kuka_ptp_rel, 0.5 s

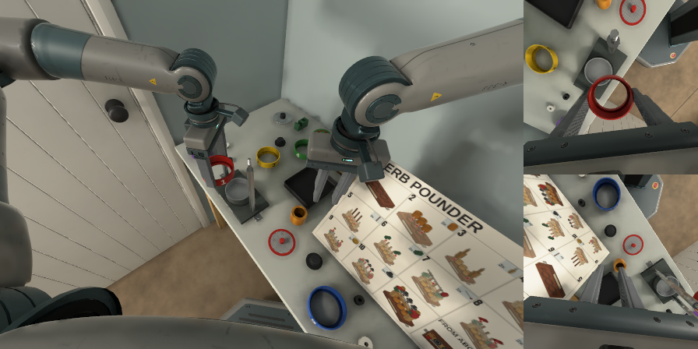R joints 112 29 -105 135 -79 74 -77, 404 -99 210, 0 -1 -100, 3 100 -1, 31. L joints 104 43 -104 128 -85 81 -10, 474 183 177, 0 1 -100, -100 6 0, 89. Torso joints 705. Base. Head 8 52. Camera 129 11 623, 61 9 -79, 14 -99 0

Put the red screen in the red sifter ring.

R: PTP_REL {A1 -10.02, A2 -12.89, A3 -5.01, A4 -0.95, A5 -14.51, A6 -2.65, A7 15.98}
L: PTP_REL {A1 -6.58, A2 -5.50, A3 -2.79, A4 -6.00, A5 -7.01, A6 -3.93, A7 1.27}
L: GRIP(83.7)
SET_torso({t1 1.6})
